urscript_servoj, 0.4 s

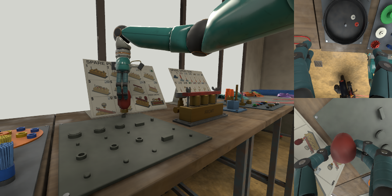R joints 112 60 -59 67 88 -103 -117, 642 -265 92, -1 1 -100, -86 51 1, 43, tips 0 -30 145, 12 30 146, -12 29 146. L joints 64 129 -29 102 -56 90 -80, 401 484 192, 0 0 -100, 0 -100 0, 126, tips 0 75 145, 12 -74 147, -12 -74 147. Torso joints 314. Base. Head -34 6. Camera 163 -52 133, 82 -56 -10, -57 -82 0
servoj([1.9553, 1.0551, -1.0361, 1.1723, 1.5296, -1.7908, -2.0452]) # right
rq_move(168) # right
set_thumb([0.000, -0.030, 0.145]) # right
set_index([0.012, 0.030, 0.146]) # right
set_middle([-0.012, 0.029, 0.146]) # right
servoj([1.1149, 2.2554, -0.5054, 1.7718, -0.9840, 1.5659, -1.4023]) # left
rq_move(0) # left
set_thumb([0.000, 0.075, 0.145]) # left
set_index([0.012, -0.074, 0.147]) # left
set_middle([-0.012, -0.074, 0.147]) # left
set_torso([0.314])
set_base([0.000, 0.000, 0.0000])
set_head([-0.6013, 0.1009])

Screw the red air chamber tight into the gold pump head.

servoj([2.0434, 1.1923, -1.0441, 1.1838, 1.5965, -1.8826, -2.1253]) # right
rq_move(198) # right
set_thumb([0.000, -0.010, 0.139]) # right
set_index([0.012, 0.013, 0.142]) # right
set_middle([-0.012, 0.013, 0.142]) # right
servoj([1.1194, 2.2608, -0.5024, 1.7689, -0.9794, 1.5715, -1.4046]) # left
set_torso([0.311])
set_base([0.000, 0.000, 0.0001])
